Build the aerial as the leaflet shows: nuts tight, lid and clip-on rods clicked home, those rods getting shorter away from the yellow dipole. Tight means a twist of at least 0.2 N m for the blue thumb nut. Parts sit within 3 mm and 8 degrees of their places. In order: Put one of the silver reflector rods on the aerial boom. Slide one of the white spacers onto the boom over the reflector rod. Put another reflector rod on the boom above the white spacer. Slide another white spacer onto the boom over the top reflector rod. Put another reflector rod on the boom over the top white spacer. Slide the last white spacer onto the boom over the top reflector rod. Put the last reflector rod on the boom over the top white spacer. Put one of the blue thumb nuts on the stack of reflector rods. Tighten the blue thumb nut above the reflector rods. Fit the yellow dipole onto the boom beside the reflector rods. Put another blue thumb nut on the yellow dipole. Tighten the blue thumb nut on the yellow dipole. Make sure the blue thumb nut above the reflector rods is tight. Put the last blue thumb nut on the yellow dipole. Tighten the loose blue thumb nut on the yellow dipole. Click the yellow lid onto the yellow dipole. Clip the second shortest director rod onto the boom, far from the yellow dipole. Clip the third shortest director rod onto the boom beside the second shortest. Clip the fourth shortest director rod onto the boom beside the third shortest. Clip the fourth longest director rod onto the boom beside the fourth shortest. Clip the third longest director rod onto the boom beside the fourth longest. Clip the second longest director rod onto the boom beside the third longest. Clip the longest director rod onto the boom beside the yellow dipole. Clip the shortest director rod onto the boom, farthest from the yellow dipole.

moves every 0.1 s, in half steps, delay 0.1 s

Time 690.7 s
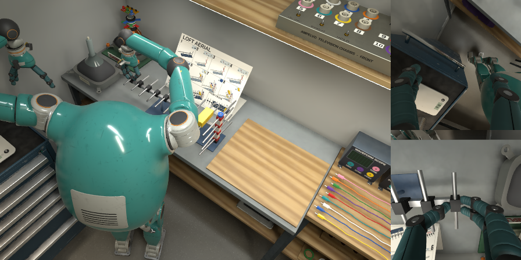C552 R436762539500600503417498555018t500481645i512516646m488516647e495706491 L355712470500600501599500489126t500575645i512426647m488426647e310672412

Ri500501500m500501500
hold
R500498498
R500480498
R500460498i500501500m500502500
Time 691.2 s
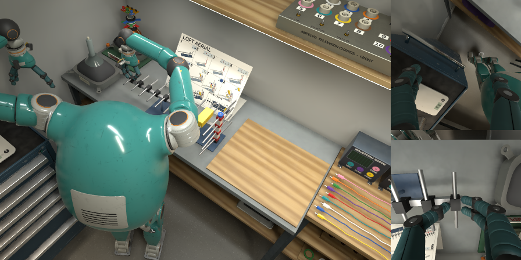C552 R437761539500600502417498555020t500481644i512518646m488518646e495705491 L355713470500600501599500489126t500575645i512426647m488426647e310672412

R501444488t500499501e510464501
R502434474i500502500m500502500
R502422462t500498501
R501416454m500501500
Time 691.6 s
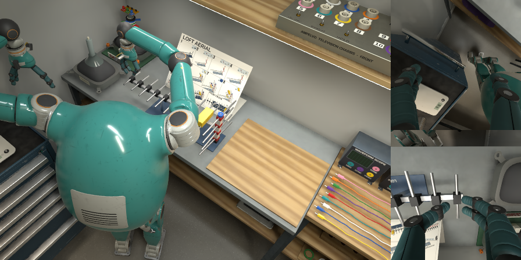C552 R437750536500600503417498555022t500480645i512519646m488519646e497699491 L355713470500600501599500489126t500575645i512426647m488426647e310672412

R501420456
R502430460
R502446470
R501464480
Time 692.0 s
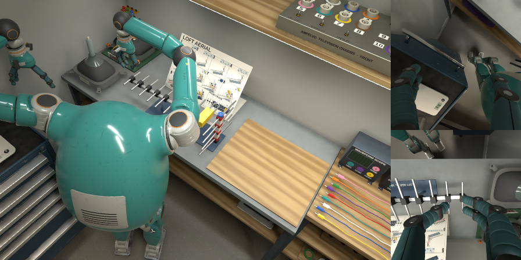C552 R437733527500600503417498555024t500479645i512520646m488520646e501691491 L355713470500600501599500489126t500575645i512426647m488426647e310672412

R499482490
hold
R500500500
hold
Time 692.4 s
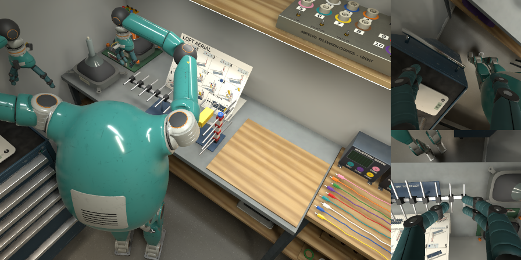C552 R437728524500600503417498555024t500479645i512520646m488520646e502688490 L355713470500600501599500489126t500575645i512426647m488426647e310672412

hold
hold
hold
hold
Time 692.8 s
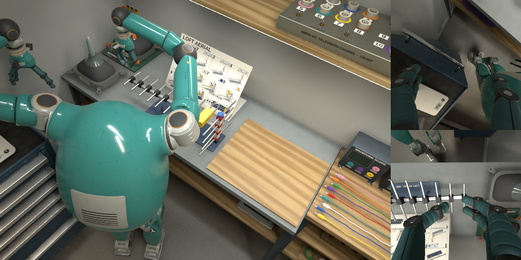C552 R437728524500600502417498555024t500479645i512520646m488520646e502688490 L355713470500600501599500489126t500575645i512426647m488426647e310672412

hold
hold
hold
hold
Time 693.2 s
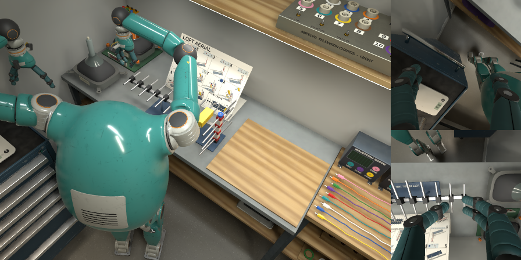C552 R437728524500600502417498555024t500479645i512520646m488520646e502688490 L355713470500600501599500489126t500575645i512426647m488426647e310672412

done
